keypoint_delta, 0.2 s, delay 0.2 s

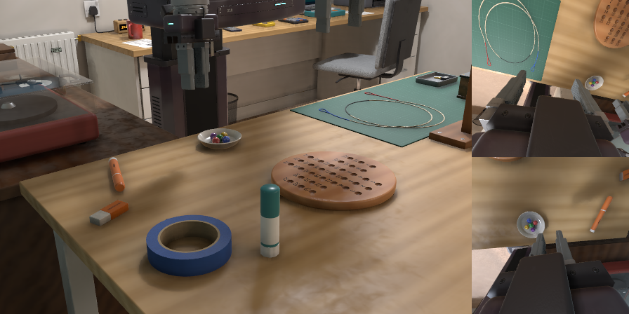R -81 245 958, 3 99 -16, -69 -10 -71, 24. L 207 159 1080, 0 100 0, -74 0 -67, 94. Camera 383, -1 38 92, 100 2 0

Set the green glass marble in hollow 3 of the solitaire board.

R524559533546486473550488469 L500500500499501500499501500
